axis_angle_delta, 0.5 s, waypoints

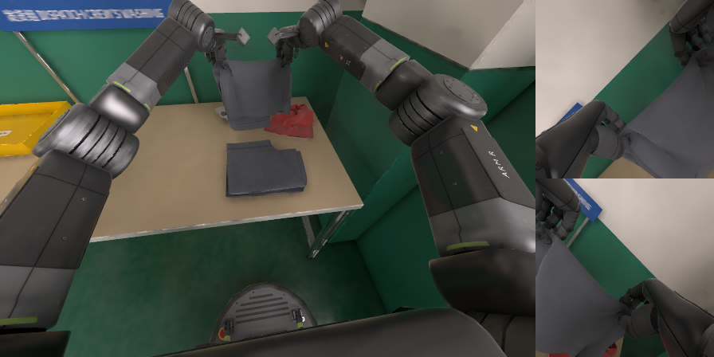R 776 -163 312, 42 0 -91, 89 21 41, 2, tips 21 42 122, 25 60 127, 4 59 127, -13 50 122, -28 52 109. L 774 42 312, 42 0 -91, -89 20 -41, 0, tips 18 -44 122, 16 -60 126, 4 -54 125, -13 -49 122, -27 -51 109. Base. Head -8 48. Camera 106 -12 545, 61 -9 -79, -14 -99 1

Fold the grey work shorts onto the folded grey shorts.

right position: -0.5 0.0 -0.6; gripper: 0.0; thumb: -0.2 2.5 -1.3; index: -0.6 -2.1 -0.9; middle: 0.1 -1.1 -0.6; ring: 0.0 0.0 0.0; little: 0.0 0.0 0.0
left position: -0.5 0.0 -0.6; rotation: 0.03 0.05 -1.00 0.2; thumb: 0.1 -2.3 -1.2; index: 0.4 2.3 -0.9; middle: 0.1 0.8 -0.4; ring: 0.0 0.0 0.0; little: 0.0 0.0 0.0
base: 0.0 0.0 0.0
